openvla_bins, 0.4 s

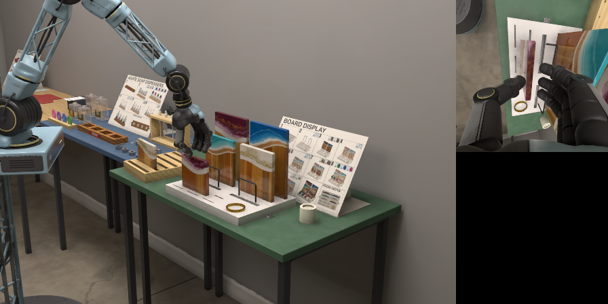R -125 -12 2152, 18 87 45, 72 -43 54, 24, tips 0 -25 176, 30 22 178, 0 22 178, -30 23 178. Base. Camera 812, 0 -96 -29

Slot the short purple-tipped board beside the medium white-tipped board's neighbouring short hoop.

129 129 129 130 131 130 41 128 128 128 128 128 128 128 128 128 128 128 128 128 128 128
